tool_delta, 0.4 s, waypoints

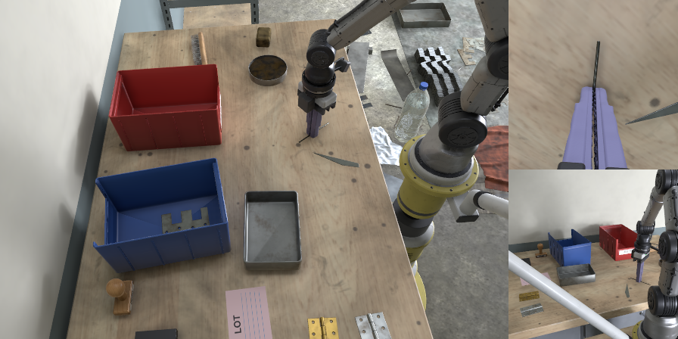R 114 760 664, 0 100 0, 62 0 -78, 2. Camera 775, -3 81 59, 100 3 0

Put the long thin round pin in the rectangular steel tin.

R500500468500500500498
